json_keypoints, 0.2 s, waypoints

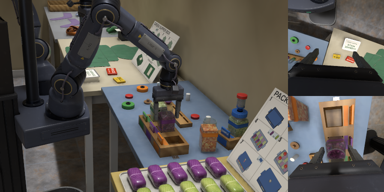R 376 -410 96, 0 0 -100, -97 23 0, 76. L 328 256 285, 0 0 -100, 0 100 0, 110. Base. Camera -404 -1517 742, 48 79 -39, 86 -51 3
{"right": {"points": [376.3, -410.7, 216.0, 422.5, -421.3, 95.8, 329.5, -399.2, 96.1]}, "left": {"points": [328.5, 255.9, 405.5, 328.3, 321.0, 285.6, 328.3, 191.0, 285.4]}, "base": [0.0, 0.0, 0.000]}

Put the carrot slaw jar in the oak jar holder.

{"right": {"points": [376.3, -410.9, 221.0, 422.5, -421.5, 100.9, 329.5, -399.3, 101.2]}, "left": {"points": [328.4, 255.8, 405.6, 328.3, 320.9, 285.6, 328.3, 190.9, 285.6]}}
